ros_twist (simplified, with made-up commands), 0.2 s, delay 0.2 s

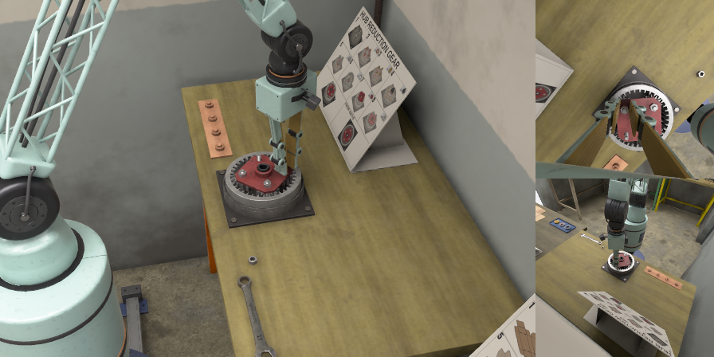R 198 -581 898, 0 0 -100, -54 84 0, 23. Camera -1043 -289 1938, 74 -15 -65, -21 -98 -1

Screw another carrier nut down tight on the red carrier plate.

twist: {linear: {x: 0.011, y: -0.008, z: 0.000}, angular: {x: 0.00, y: 0.00, z: 1.55}}
gripper: {position: 0.023}
